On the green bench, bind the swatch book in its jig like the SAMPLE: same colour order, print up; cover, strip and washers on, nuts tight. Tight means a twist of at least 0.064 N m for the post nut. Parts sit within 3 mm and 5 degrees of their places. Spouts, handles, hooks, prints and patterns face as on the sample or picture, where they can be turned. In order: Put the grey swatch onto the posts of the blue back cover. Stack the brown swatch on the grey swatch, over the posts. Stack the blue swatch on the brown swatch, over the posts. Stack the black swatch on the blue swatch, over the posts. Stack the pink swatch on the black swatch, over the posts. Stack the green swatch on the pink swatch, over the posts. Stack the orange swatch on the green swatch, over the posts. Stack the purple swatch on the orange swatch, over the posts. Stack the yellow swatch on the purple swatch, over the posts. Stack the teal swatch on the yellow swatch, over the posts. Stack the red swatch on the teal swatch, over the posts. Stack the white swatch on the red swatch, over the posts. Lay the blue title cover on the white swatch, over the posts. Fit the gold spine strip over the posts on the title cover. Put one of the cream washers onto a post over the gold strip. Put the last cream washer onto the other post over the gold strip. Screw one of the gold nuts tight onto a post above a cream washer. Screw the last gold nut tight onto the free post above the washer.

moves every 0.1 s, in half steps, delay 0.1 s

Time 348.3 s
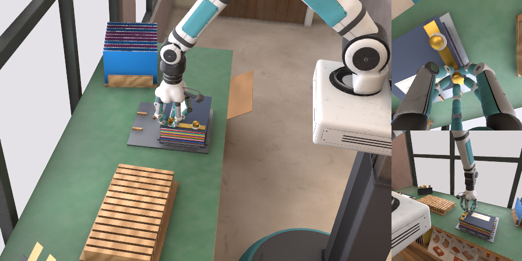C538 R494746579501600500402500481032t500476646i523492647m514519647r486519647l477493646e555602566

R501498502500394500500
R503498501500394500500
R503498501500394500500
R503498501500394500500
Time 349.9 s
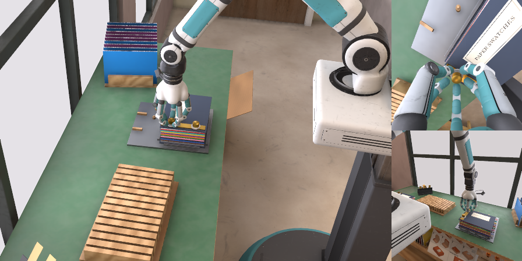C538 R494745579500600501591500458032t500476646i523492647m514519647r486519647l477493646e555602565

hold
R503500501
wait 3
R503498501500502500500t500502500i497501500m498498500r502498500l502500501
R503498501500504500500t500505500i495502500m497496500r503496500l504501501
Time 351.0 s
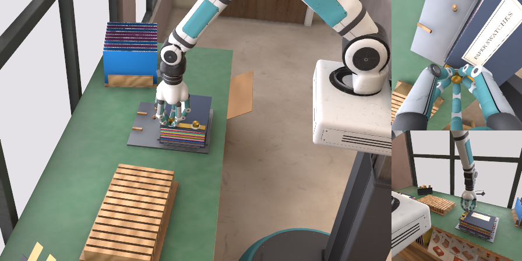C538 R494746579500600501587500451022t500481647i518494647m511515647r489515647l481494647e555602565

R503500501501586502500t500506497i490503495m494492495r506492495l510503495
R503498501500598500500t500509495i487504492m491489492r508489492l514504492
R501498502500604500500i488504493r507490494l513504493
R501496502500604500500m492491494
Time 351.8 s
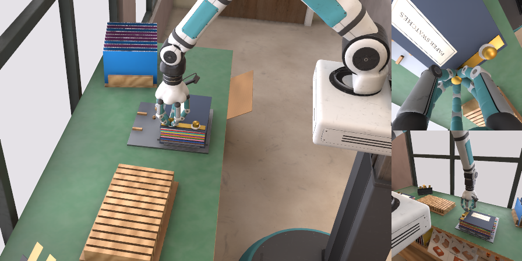C538 R494746579501600500468501405016t500484645i515495646m510513646r491513646l484495646e555603565

R503496501500606500500
R501496502500604500500
R503496501500604500500
R503496501500606500500
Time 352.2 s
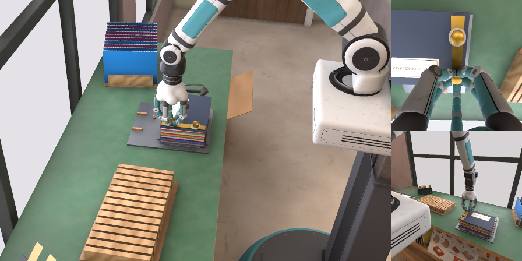C538 R494746579501600500410501456016t500484645i515495646m510513646r491513646l484495646e555603565

R503496501500606500500
R503496501500606500500
R503496501500604500500
R503496501500604500500
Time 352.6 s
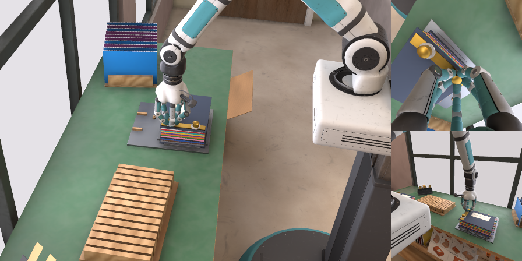C538 R494746579500600500406501533016t500484645i515495646m510513646r491513646l484495646e555603566

R503496501500606500500
R503496501500606500500
R503496501500606500500
R503496501500604500500i489503494m491492493r506490493
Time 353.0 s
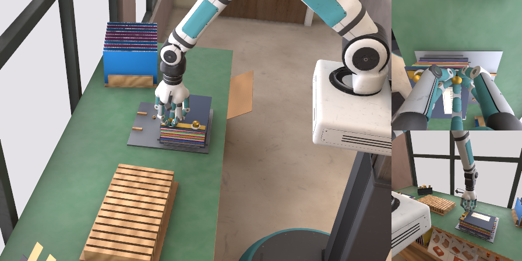C538 R494746579500600499457501590016t500484645i515495646m510513646r491513646l484495646e555603566

R503496501500604500500
R503496501500606500500
R503496501500606500500
R503496501501604502500
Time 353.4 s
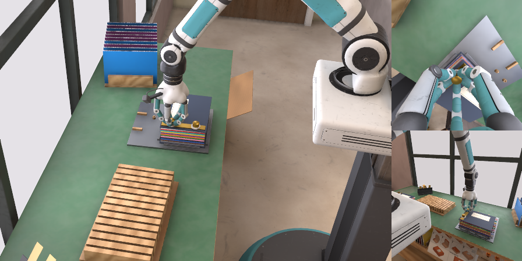C538 R494746579500600499534501594016t500484645i515495646m510513645r490513645l484495646e555603566

R503496501501604502500
R503496501500606500500
R503496501500598500500
R503496501500586500500
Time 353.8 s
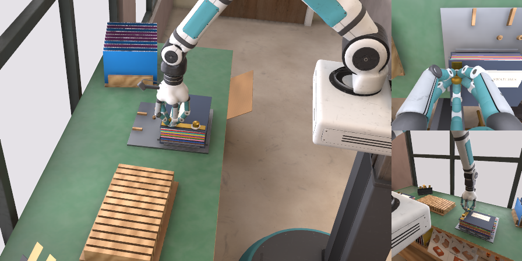C538 R494746579499600500591501542016t500484645i515495646m510513645r490513645l484495646e555602566

R502496499500558500500m491493494
R503496501500526500500
Rt500506497i492502496m492494496r505492496l511503494
Rt500505497i493502496m493495496r505493496l510503494
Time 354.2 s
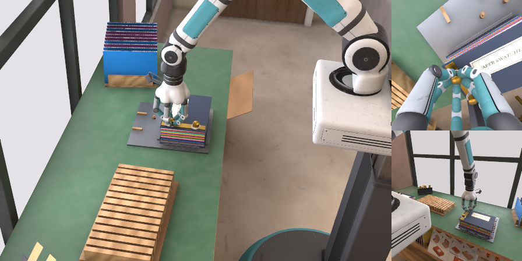C538 R494746579499600500600501499016t500484645i515495646m509513645r490513645l484495646e555602565

Rt500505498i494502497l509503495
Rm493495496r505494496
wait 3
Rt500504498i495501497m495497497r503495497l506503496
R503496501500496500500t500501499i499500499m499499499r501499499l502501499
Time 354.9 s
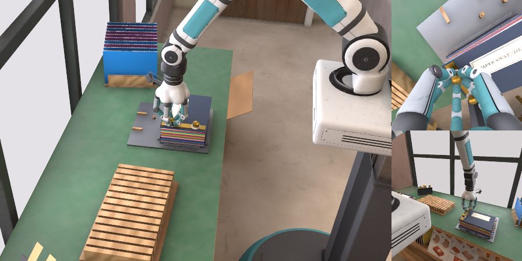C538 R494746579499600500600501499017t500483646i515495646m509513646r490513646l484495646e555602565

R503496501500470500500t500499500i501500500m500501500r500501500l500499500
R500496500500436500500l499500500
R500496500500412500500t500499500i501500500m500501500r500501500l499500500
R503498501500400500500t500499500i501499500m501501500r500501500
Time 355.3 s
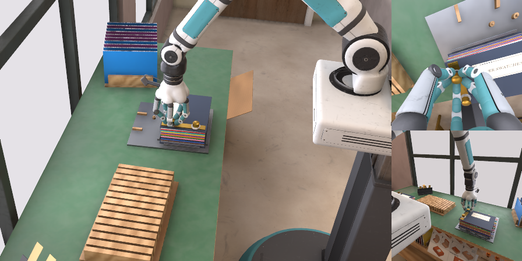C538 R494746579500600500595500531020t500482646i517495646m510515646r489515646l483494646e555602565

R503498501500396500500t500497500i503498500m503502500r498502500l497499500
R503498501500396500500t500495500i504498500m504503500r497504500l496499500
R503498501500398500500i504498500m503503500l496499500
R503498501500398500500
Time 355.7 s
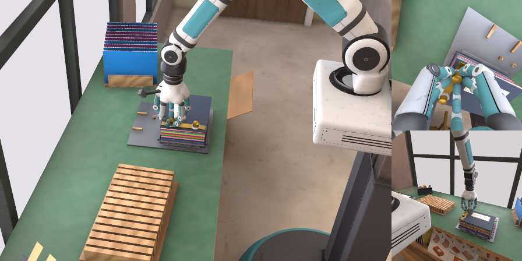C538 R494746579500600500546500589027t500478646i520494646m513517646r487517646l480493646e555602565

R501498502500398500500
R501498502500398500500i501500500l499500500
R503498501500398500500m500501500
R503498501500398500500
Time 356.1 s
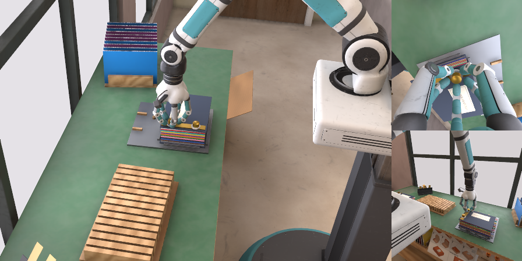C538 R494746579500600500472500596031t500477646i522493646m514519646r486519646l478493646e555602565

R503498501500398500500
R503498501500398500500
R503498501500400500500
R503498501500398500500
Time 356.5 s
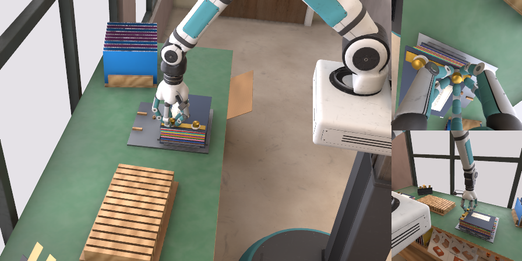C538 R494746579499600500413499550031t500477646i522493646m514519646r486519646l478493646e555602565

R501498502500396500500
R501498502500394500500
R503498501500394500500
R503500501500394500500
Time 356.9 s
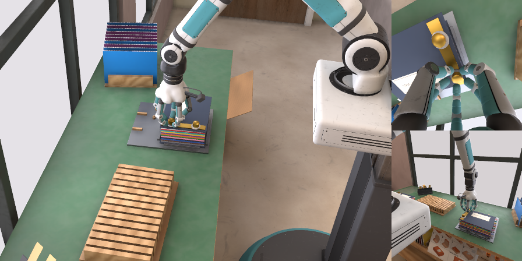C538 R494746579500600500404500474031t500477646i522493646m514519646r486519646l478493646e555602566

R503498501500394500500
R503498501500392500500
R503498501500392500500
R502498499500394500500
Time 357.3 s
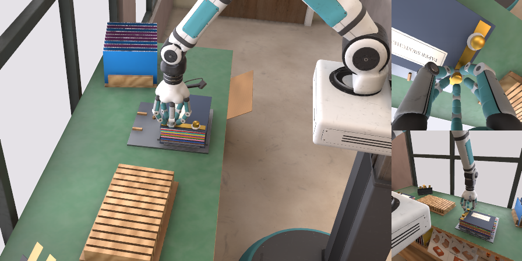C538 R494746579500600500452500412031t500477646i522493646m514519646r486519646l478493646e555602566

R502498499500394500500
R503498501500394500500
R503498501500394500500
R503498501500394500500
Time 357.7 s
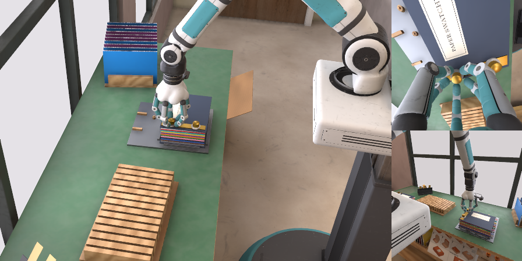C538 R494746579500600500530500404031t500477646i522493646m514519646r486519646l478493646e555602565

R503498501500396500500
R503498501500406500500
R501498502500426500500
R501498502498458501500
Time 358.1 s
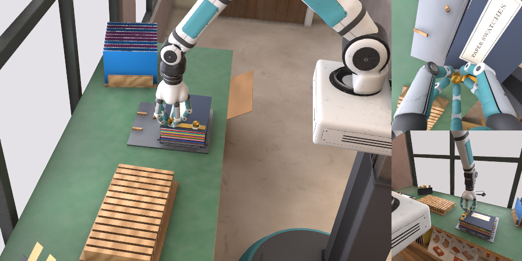C538 R494746579501600500586500449031t500477646i522493646m514519646r486519646l478493646e555602565

hold
hold
hold
R503498501500502500500t500503500i497501500m498497500r502497500l503501500
R503498501500504500500t500504500i496501500r503496500l504501500
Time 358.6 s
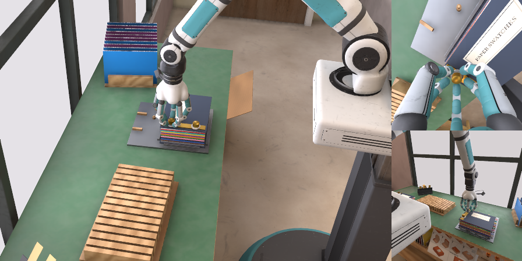C538 R494746579500600500591500459031t500477646i522493646m514519646r486519646l478493646e555602566

R503498501500508500500t500504500m498496500l504501500
R502498499500516500500t500504500i496501500m498496500r503496500l504501500
R502500499500538500500t500504500i496501500m497496500r503497500l504501500
R503500501500564500500t500501500i499500500m499500500r501499500l501500500
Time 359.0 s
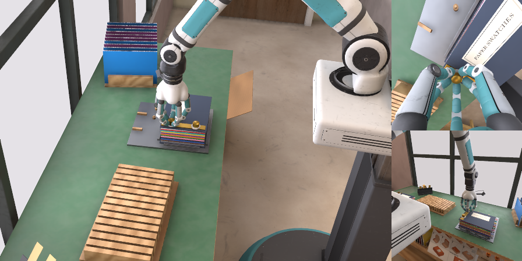C538 R494746579501600500588499453022t500481646i519494646m512516646r489515647l482494646e555602565

R503498501500586500500t500503498i495502497m497496497r503495497l505502497
R503498501500600500500t500506496i490504494m494492494r506491494l510503494
R501498502500604500500t500509495i488504493m492490493r507489492l513504493
R501496502502606499500i489504494m493491494l511504494
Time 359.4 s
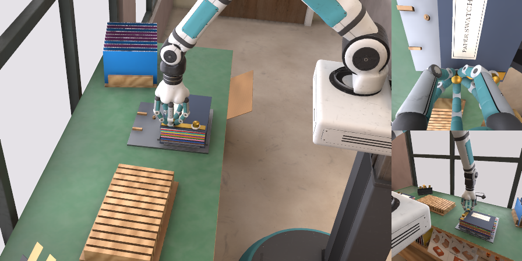C538 R494746579500600500546499411017t500483646i516494646m510513646r491513646l484495646e555603566

R503496501502606499500r506490494
R503496501501606502500
R503496501501606502500
R503496501500606500500
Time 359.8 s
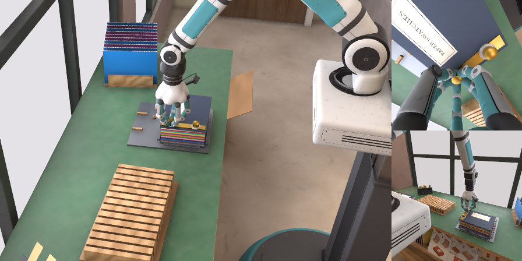C538 R494746579500600500469500405016t500484645i515495645m510513645r491513646l484495645e555603565

R503496501500606500500
R503496501500606500500
R503496501500606500500
R503496501500606500500
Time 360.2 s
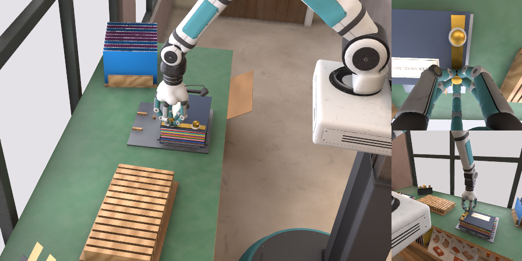C538 R494746579500600500410500456016t500484645i515495645m510513645r491513646l484495645e555602565

R503496501500606500500
R503496501500606500500
R503496501500606500500
R503496501500606500500
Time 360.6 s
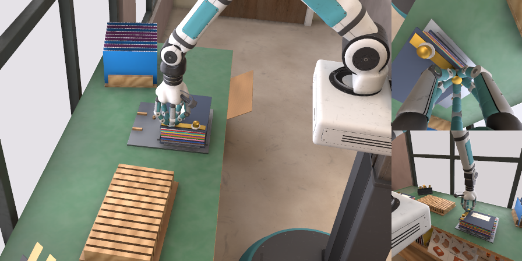C538 R494746579500600500406500534016t500484645i515495645m510513645r491513646l484495645e555603565

R503496501500606500500
R503496501500606500500
R503496501501606502500
R503496501501606502500
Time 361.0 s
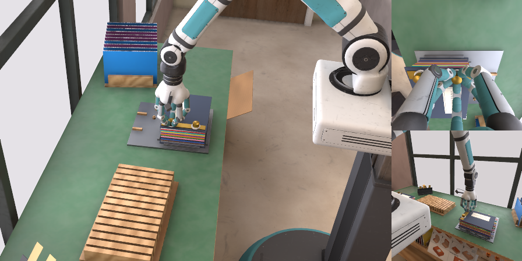C538 R494746579500600500458500591016t500484645i515495645m510513645r491513646l484495645e555603565

R503496501500606500500
R501496502500606500500i490502494
R503496501500606500500
R503496501500606500500
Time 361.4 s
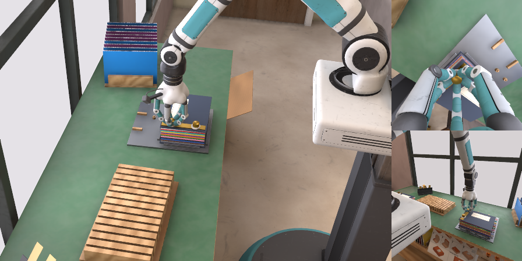C538 R494746579500600500536499593016t500484645i515495645m510513645r491513646l484495645e555603565

R503496501501606502500
R503496501501606502500
R501496502500598500500
R501496502500584500500
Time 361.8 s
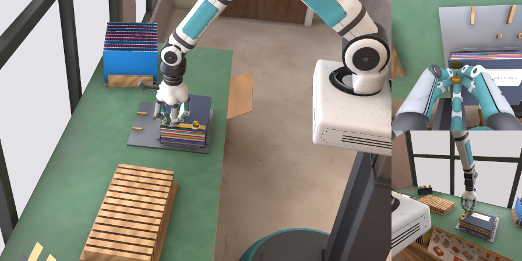C538 R494746579500600500592500540016t500484645i515494645m510513645r491513646l484495645e555603565

R503496501500558500500i490503495m493492495r505489493
R503496501500526500500
Rt500506497i492503496m494494496r504491495l509503495
Rt500505497i495502497m495496497r503493496l507502496
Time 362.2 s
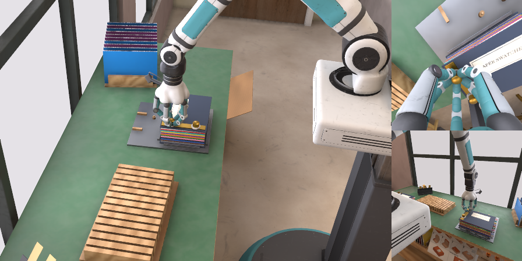C538 R494746579501600500600499497016t500484645i515494645m510513645r491513646l484495645e555603565

hold
Rm496495497l507503496
Rt500503499i497501499m498497499r502496498l504502498
R501496502501502502500t500501500i499500500m500499500r501500500l501500500
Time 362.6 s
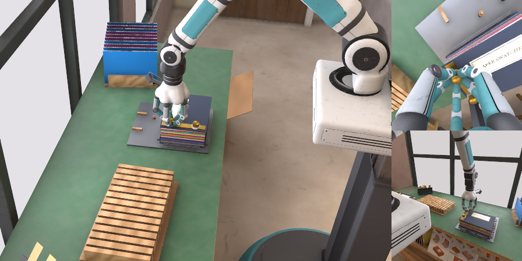C538 R494746579501600500600499497017t500483645i516495645m510513645r490513646l484494646e555603565

R501496502501488502500t500499500i500499500m500501500r500501500l499500500
R503496501498456501500i501500500
R503498501498426501500t500499499m501501499r499500499l499500499
R503498501498408501500i501499499r499501499
